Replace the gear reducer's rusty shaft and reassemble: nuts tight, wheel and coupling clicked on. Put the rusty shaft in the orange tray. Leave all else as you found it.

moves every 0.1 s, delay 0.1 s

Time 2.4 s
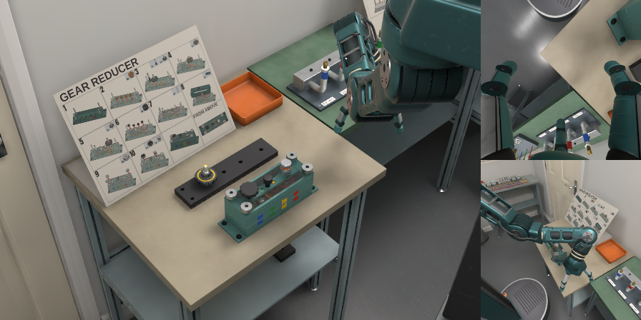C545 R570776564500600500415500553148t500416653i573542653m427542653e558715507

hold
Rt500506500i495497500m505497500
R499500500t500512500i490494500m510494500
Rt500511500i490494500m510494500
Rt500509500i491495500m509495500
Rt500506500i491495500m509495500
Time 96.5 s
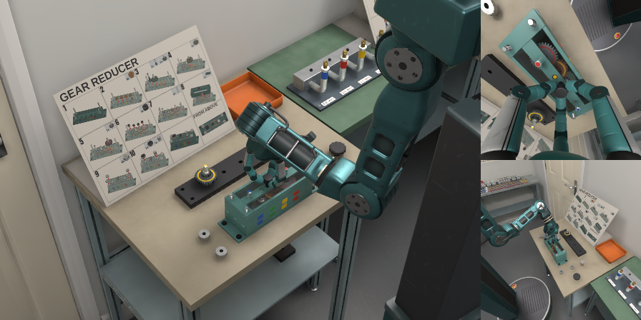C545 R508784520500600500456500410019t500482653i515509653m485509653e554736467

Rt500522490i476486484m523487484
hold
R499499499t500519490
R499494499
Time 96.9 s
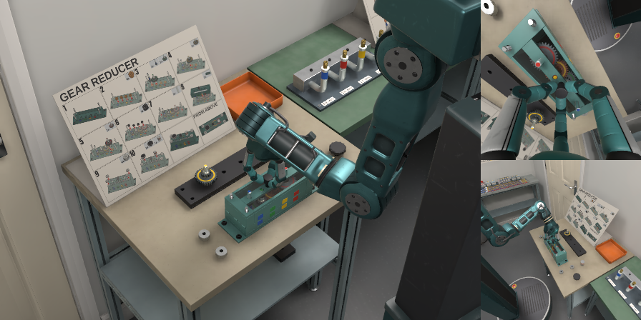C545 R508784520500600500456500410015t500484652i514508652m486508652e554736467

R500486499t500520489i475485483m523486484
R500478500t500523487i472484480m526485481
R500473500t500525485i470482477m529483478
R500471500t500526484i469481475m530482476
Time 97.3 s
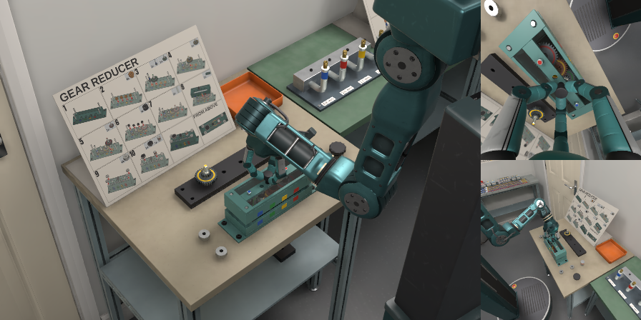C545 R508778520500600500456500410015t500484652i514508652m486508652e553736467

R500470500
R500472500
R498477499500499500500
R494486498500495500500
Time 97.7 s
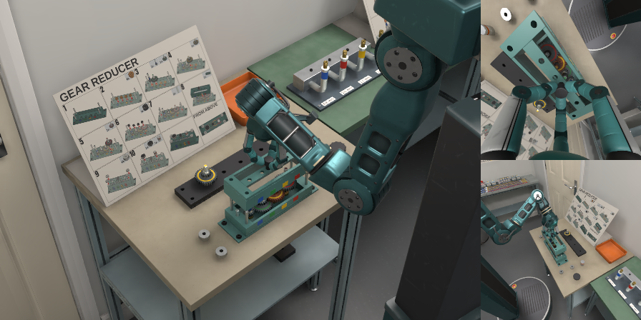C545 R508767520500600500456500410015t500485652i514508652m487508652e550736469

R487494497500491500500
R475497494500486500500
R465498491500483500500
R457498488500483500500
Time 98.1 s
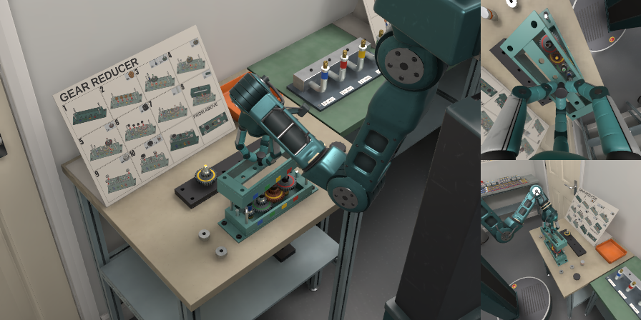C545 R500765518500600500472500404015t500485652i514508652m487508652e546735470

R453498488500483500500
R452498488500482500500
R452497487500482501500
R452497487500482501500
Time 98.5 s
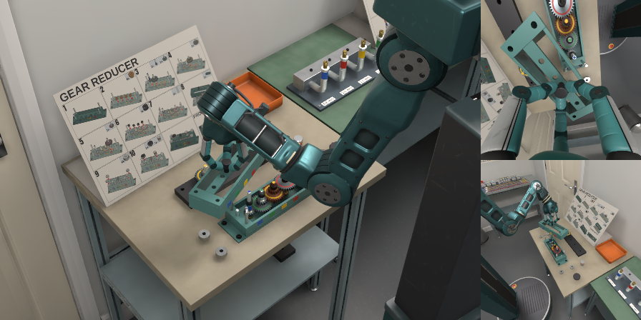C545 R482765513501600500495500400015t500485652i514508652m487508652e537733472

R453499488500482501500
R453508488500483501500
R454517488500483501500
R460527489500482501500
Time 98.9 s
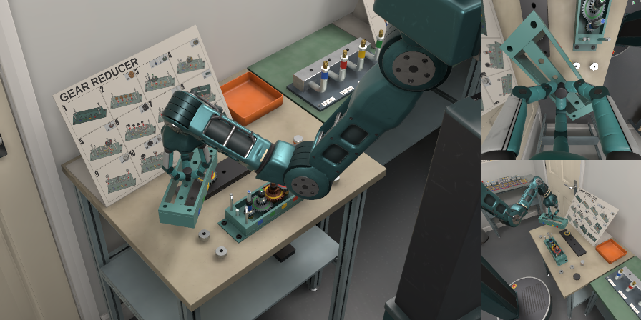C545 R459768507501600500525499403015t500485652i514508652m487508652e523727472

R467533492500482501500
R480535494500483501500
R490534497500483502500
R498530500501482502500
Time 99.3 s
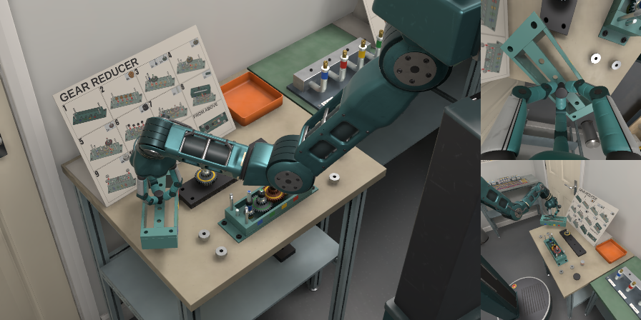C545 R446781503501600499547499412015t500485652i514508652m487508652e518724472

R501523501501483502500
R502515501500486501500
R501510501500489501500t500520489i475485483m523487484
R501504501500493501500t500507497i491494496m509495496
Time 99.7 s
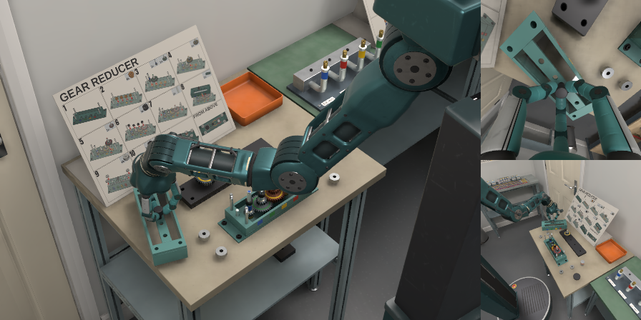C545 R446793503500600500568500426015t500485652i514508652m487508652e520725472

Rt500499500i500500501m499500500
Rt500499500i501501500
Rt500499499i502501499m499501499
Rt500498499i502501499m499501499
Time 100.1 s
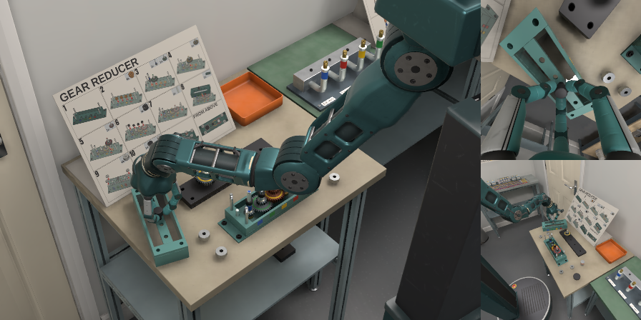C545 R445793503499600500572501431019t500482653i516509653m485509652e521726473

Rt500494500i505503500m496502500
Rt500492500i506503500m493504500
Rt500494500
Rt500498500i502501500m497502500
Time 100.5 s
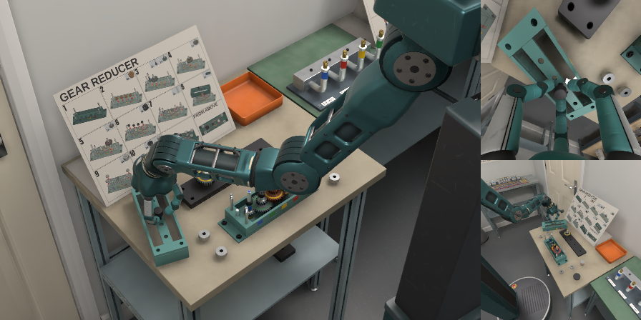C545 R446794503499600500572500431031t500475652i521512652m480512652e521726473

hold
hold
R500493500500502500500t500504500i496498500m503498500
R501485500500504500500
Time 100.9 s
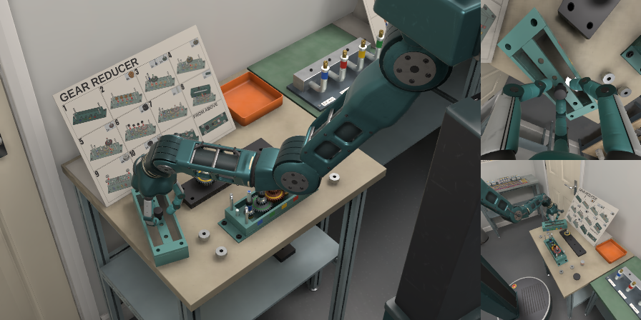C545 R446793503499600500571500430033t500476652i521512652m478512652e522726473

R505475501500507500500t500504500i496498500
R512470504500510499500t500504500i497498500m503498500
R523476508500511499500
R534486512500511500500t500500501i499500500m501500500
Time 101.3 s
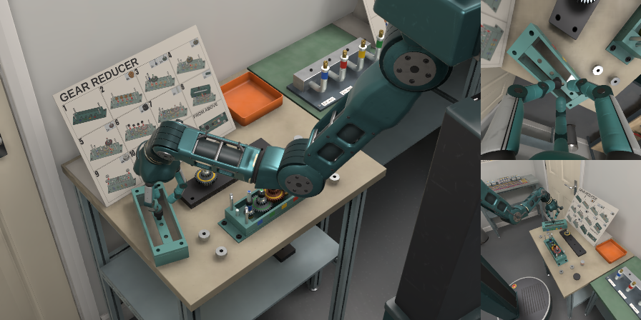C545 R451782505499600500561500421023t500481652i517510652m482510652e525728472

R542495514500511500500t500504499i494497498m504498499
R546499516500512499500t500501500i499500500m501500501
R548500516500511499500t500504498i496498498m504498498
R548500516500511499500t500499501i502501501m500500501
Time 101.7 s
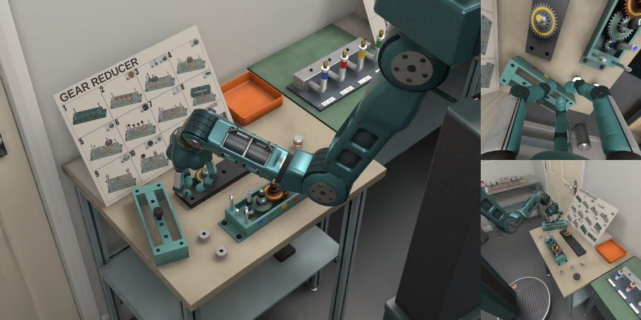C545 R468780511499600500548500413019t500483652i514508652m484509652e536732471

R547501516500511499500
R547501517500511499500t500498501
R548500516500511499500
R548500516500511499500
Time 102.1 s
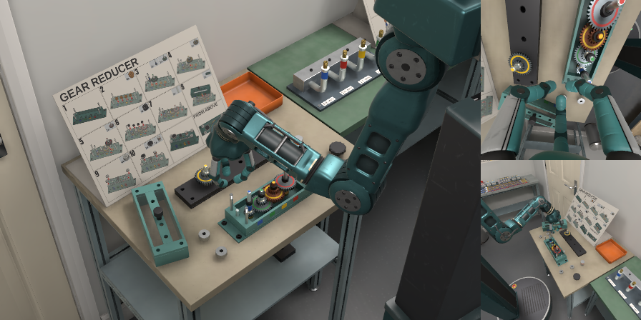C545 R492780519499600500531500405020t500482653i516509652m484509653e552736468

R547501516500511500500
R546501516500511500500
R542502515500511499500
R536505513501511499500
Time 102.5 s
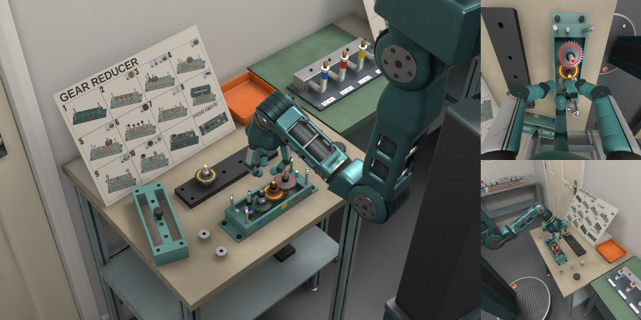C545 R512781527499600499514499401020t500482653i516509652m484509653e560737463

R525512508501511499500
R514517505500511499500t500503500i498499500m503498500
R506515502500508499500t500505500i496498500m505497500
R501510501501505499500t500505500i496497500
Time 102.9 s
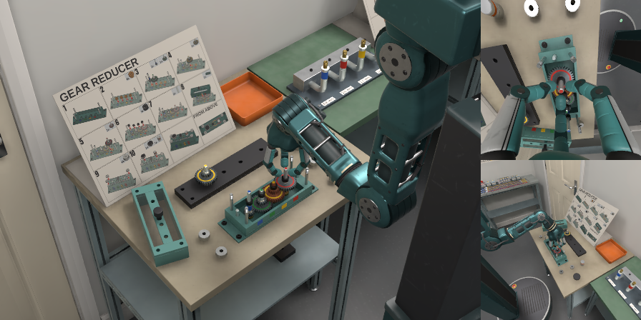C545 R519787529500600500499500400016t500484653i514508653m486508653e561737462

R500505500500503500500t500505500i495497500m505497500
R500501500500501500500t500505500i495497500m505497500
Rt500505500i495497500m505497500
Rt500501499i498499499m502499499
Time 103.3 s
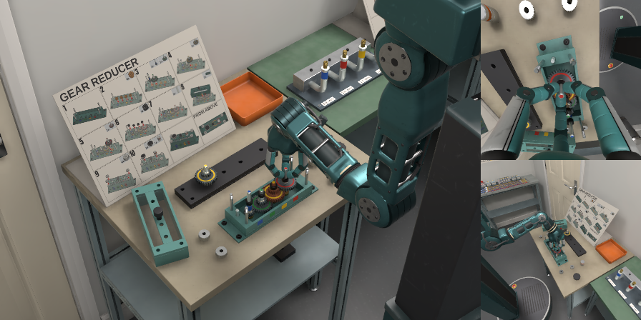C545 R519788529500600500497500400007t500489653i511506653m490506654e561737462

Rt500506496i491495494m509495494
Rt500512493i484491489m516491489
Rt500515491i481489486m520489486
Ri482489488
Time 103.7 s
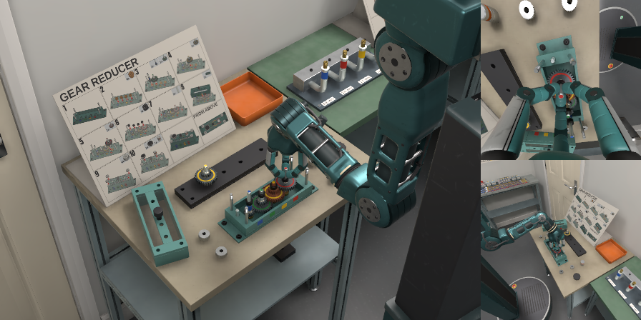C545 R519788529500600500497500400004t500490652i509505652m491505652e561737462

R500498500t500514492
R500493500
R500486500
R499479500
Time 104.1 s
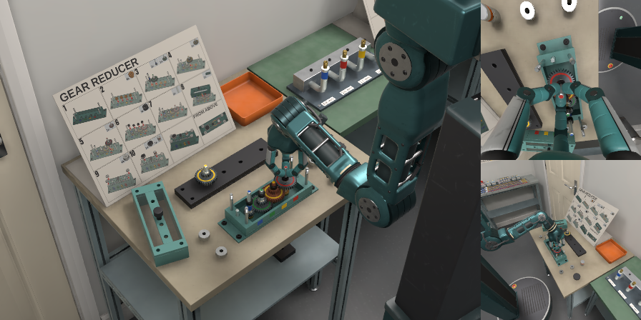C545 R519785529500600500497500400004t500490652i509505652m491505652e561737462

R498475502
R493481508
R486491515
R477497522
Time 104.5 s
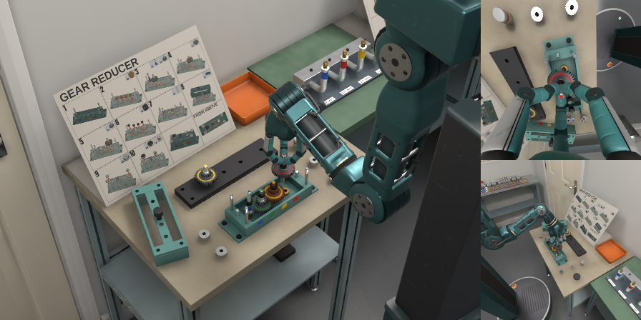C545 R516778533500600500497500400004t500490652i509505652m491505652e557737467

R470499529
R467500534
R466502534
R468508531
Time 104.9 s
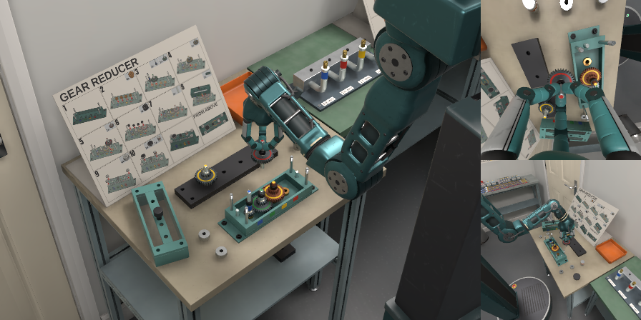C545 R502778546500600499497499400004t500490652i509505652m491505652e544733481

R473514528
R481513520
R488508512
R495504505
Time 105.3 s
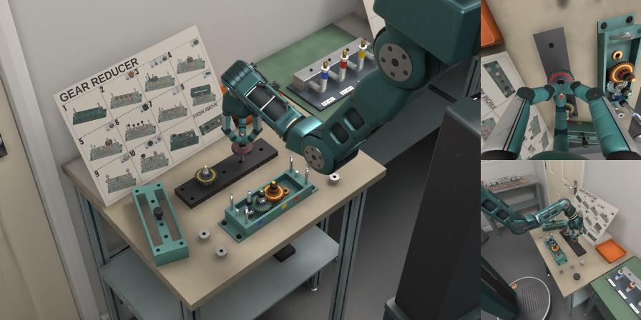C545 R492784556500600499497499400004t500490652i509505652m491505652e536728489

hold
hold
hold
hold
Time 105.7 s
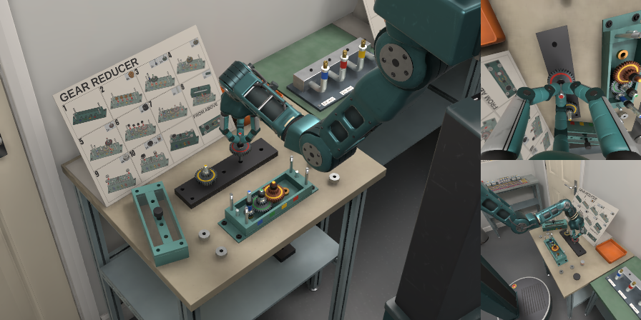C545 R492784556500600500497500400004t500490652i509505652m491505652e536728489

hold
R500500499
R500502499
R500505499
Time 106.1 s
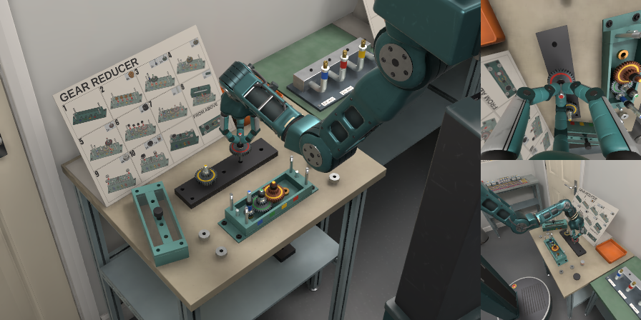C545 R492785556500600500497500400004t500490652i509505652m491505652e536728489

R500505500
R500504500
R500502500
hold
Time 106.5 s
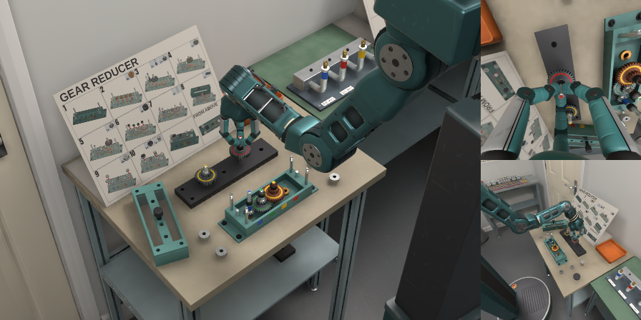C545 R492787556500600500497500400004t500490652i509505652m491505652e536728489

hold
R500502500
R500504500
R500504500
R500504500t500510495i486492491m514492491
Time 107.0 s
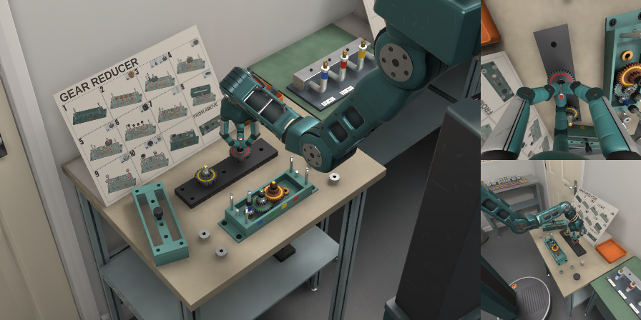C545 R492788556500600500497500400004t500490652i509505652m491505652e536728489

Rt500503498i495497497m505497497
Rt500499500i501500500m499500500
Rt500499500i501501500m499501500
Rt500498500i501501500m499501500
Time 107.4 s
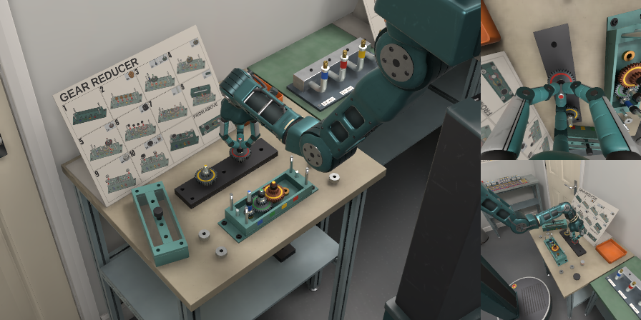C545 R492789556500600500497500400007t500489652i510506652m490506653e536728489

Rt500498500i502501500m498501500
Rt500494500i505503500m495503500
Rm495503500
hold
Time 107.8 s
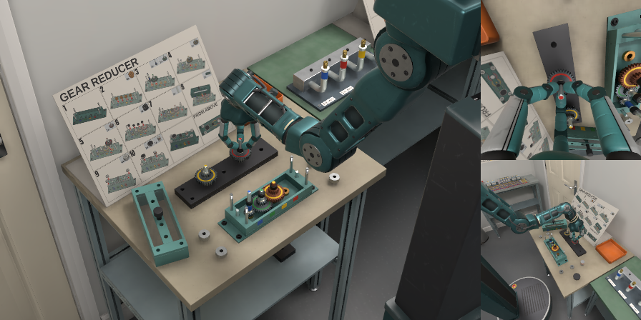C545 R492789556500600500497500400014t500484652i513508652m487508652e536728489

hold
hold
hold
R501492500500505500500t500496500i503502500m496502500
R502484498500511500500
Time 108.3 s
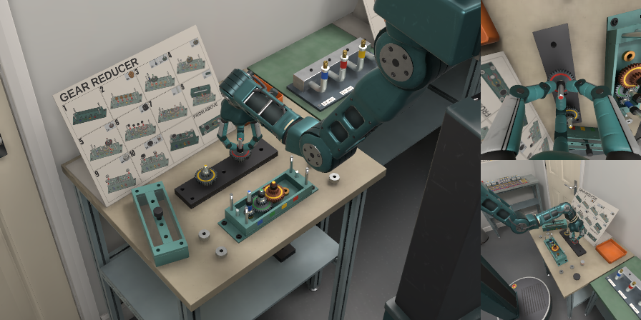C545 R492789556500600500497500400020t500482652i516509652m484509653e536728489

R505482491500515500500
R510485481500517500500
R518492470500518500500
R524498461499519500500
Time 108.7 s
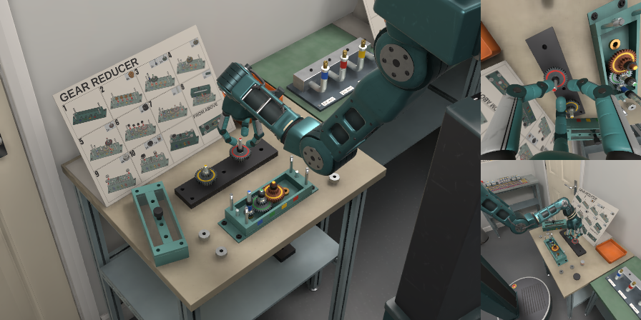C545 R496782550499600501473500404027t500478652i519511652m481511653e539730484

R527500456499517499500
R526501455499514499500
R524507460499508499500
R520514467499503499500
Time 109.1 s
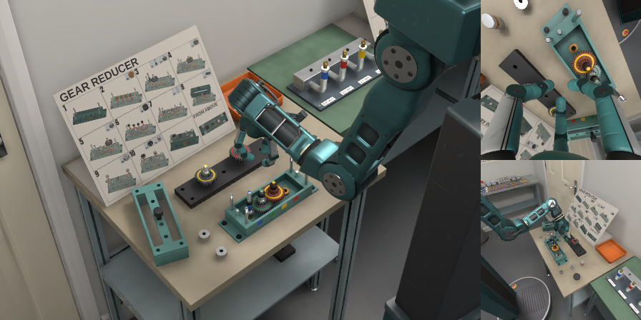C545 R506782533499600501452500412027t500478652i519511652m481511653e547734474

R513521478
R506524489t500502500i498499500m503498500
R502520496t500508500i493496500m508496500
R500512499t500502500i498499499m502499499
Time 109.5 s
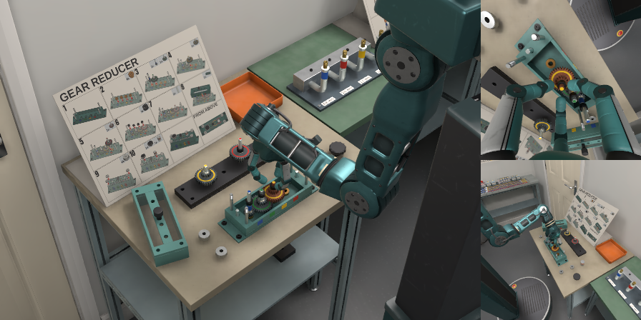C545 R512791523500600500450500413025t500479652i518510652m482511653e555736467

R500505500t500505498i492496496m507496496
Rt500503500i497498500m504498500
Ri500500501m502499501
Rt500501499i498499499m502499499
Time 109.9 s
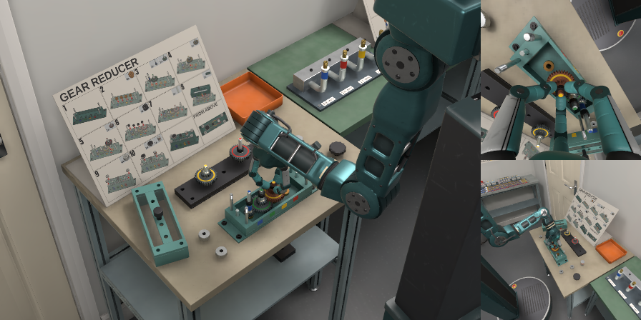C545 R512793523500600500450500413015t500484652i514508652m486508652e555736467

Rt500506496i491495494m508495494
R500501500i490494494m509495494
Ri492495495
Rt500506497
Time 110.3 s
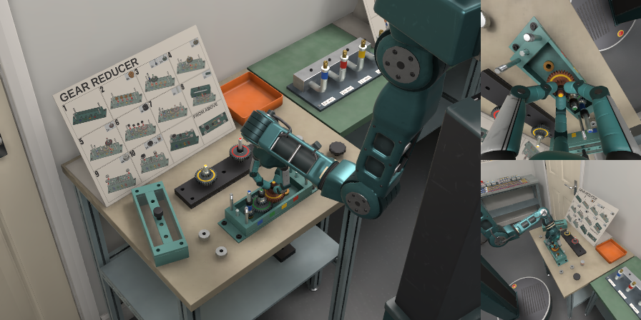C545 R512793523500600500450500413013t500485651i513507651m487507651e555736467

R500495500500498500500i491495495m509495495
R500488500500494500500
R500479500500490501500t500507497
R500472500500487500500m510495495
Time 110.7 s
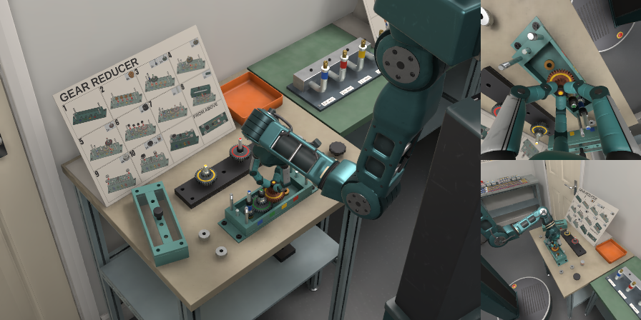C545 R512789523500600500456500410013t500485651i512507650m487507651e556737466

R496474496500486500500i490495495
R487484489500485500500m510494494
R478493482500484500500t500508496i489494494m511494493
R471498477500484500500
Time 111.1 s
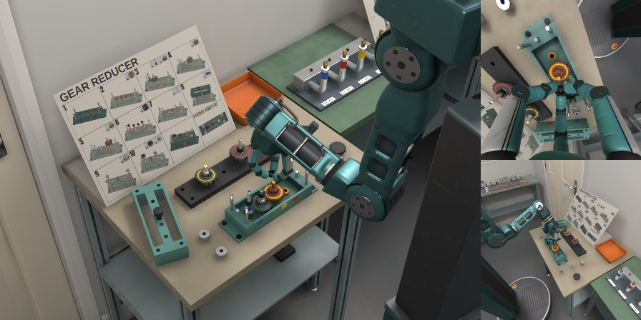C545 R508780520500600500477500403013t500485651i512507650m488507651e556737465

R472502477500486500500t500509496m511494494
R480506483500489500500i488493494m511494494
R489507491500493501500t500509495i488493493m512493493
R496503497
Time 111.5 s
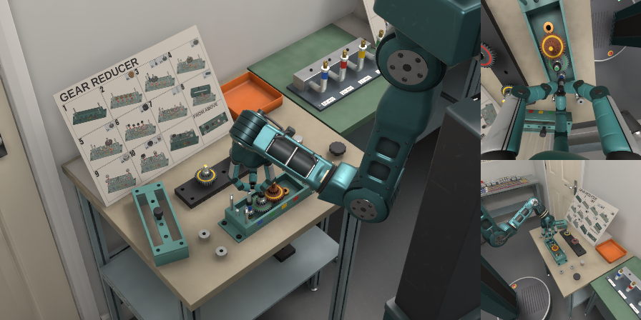C545 R498782511501600501496501400012t500485651i512507651m488507650e555737464

hold
R500500500
hold
hold
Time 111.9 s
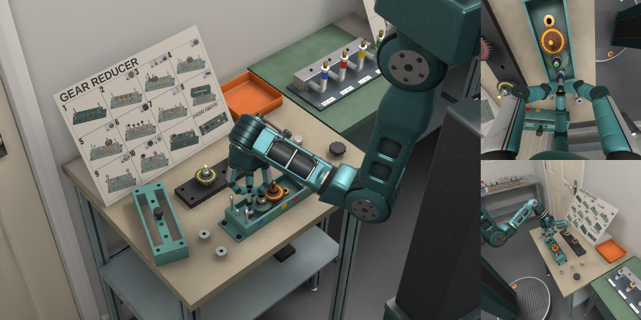C545 R498782511500600500497500400012t500485651i512507651m488507650e556737464

hold
R499500500
R499501499
R499502499
